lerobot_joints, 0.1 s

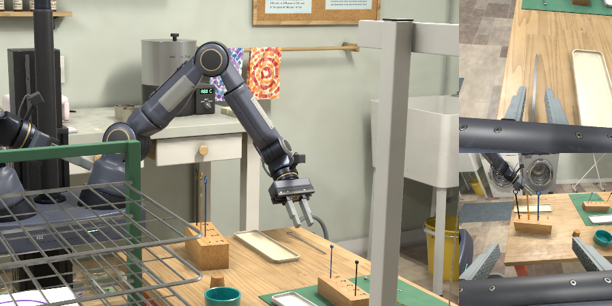R joints -4 18 -1 106 50 62 64, 435 -41 270, 5 89 -46, 100 -2 6, 110. L joints 43 29 -19 100 78 39 52, 436 554 53, 71 -3 -70, -4 -100 0, 28. Torso joints 396. Camera 2037 -489 622, -87 45 -20, 46 89 1
{"right_j1.pos": -3.5, "right_j2.pos": 17.6, "right_j3.pos": -1.5, "right_j4.pos": 105.8, "right_j5.pos": 50.2, "right_j6.pos": 62.3, "right_j7.pos": 63.7, "right_grip.pos": 100, "left_j1.pos": 43.3, "left_j2.pos": 29.1, "left_j3.pos": -19.4, "left_j4.pos": 99.8, "left_j5.pos": 78.1, "left_j6.pos": 39.0, "left_j7.pos": 52.5, "left_grip.pos": 25, "t1.pos": 396.1}

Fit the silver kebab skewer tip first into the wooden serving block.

{"right_j1.pos": -3.5, "right_j2.pos": 17.6, "right_j3.pos": -1.5, "right_j4.pos": 105.8, "right_j5.pos": 50.2, "right_j6.pos": 62.3, "right_j7.pos": 63.7, "right_grip.pos": 100, "left_j1.pos": 43.4, "left_j2.pos": 30.0, "left_j3.pos": -19.0, "left_j4.pos": 99.5, "left_j5.pos": 78.8, "left_j6.pos": 38.7, "left_j7.pos": 51.9, "left_grip.pos": 22, "t1.pos": 396.1}
